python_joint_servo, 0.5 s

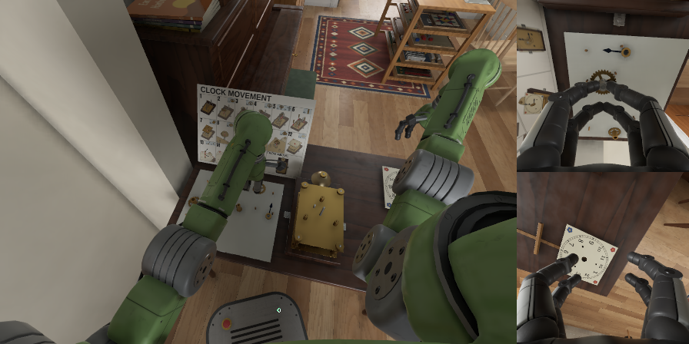R joints 46 29 63 18 55 -141 9, 462 -594 204, 0 0 -100, 100 0 0, 69, tips 18 -43 146, 18 43 147, -18 43 147, -18 -43 147. L joints -36 2 79 22 46 -130 59, 477 -85 120, 0 0 -100, -92 40 0, 6, tips 18 11 146, 18 -11 146, -18 -4 146, -18 6 146. Torso joints 689. Base. Camera 104 -18 745, 55 -12 -82, -21 -98 0
right.servo_j([0.806, 0.501, 1.105, 0.307, 0.958, -2.463, 0.151])
right.gripper.move(0.069)
right.move_thumb(0.018, -0.043, 0.146)
right.move_index(0.018, 0.043, 0.147)
right.move_middle(-0.018, 0.043, 0.147)
right.move_ring(-0.018, -0.043, 0.147)
left.servo_j([-0.621, 0.037, 1.381, 0.387, 0.811, -2.263, 1.029])
left.gripper.move(0.006)
left.move_thumb(0.018, 0.011, 0.146)
left.move_index(0.018, -0.011, 0.146)
left.move_middle(-0.018, -0.004, 0.146)
left.move_ring(-0.018, 0.006, 0.146)
torso.move(0.689)
base.move(0.000, 0.000, 0.000)

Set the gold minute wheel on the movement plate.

right.servo_j([0.805, 0.505, 1.111, 0.299, 0.964, -2.471, 0.157])
right.move_ring(-0.018, -0.044, 0.147)
left.servo_j([-0.864, 0.157, 1.391, 0.276, 0.836, -2.290, 1.276])
left.gripper.move(0.000)
left.move_thumb(0.018, -0.002, 0.140)
left.move_index(0.018, 0.007, 0.137)
left.move_middle(-0.018, 0.014, 0.135)
left.move_ring(-0.018, -0.011, 0.136)
torso.move(0.686)
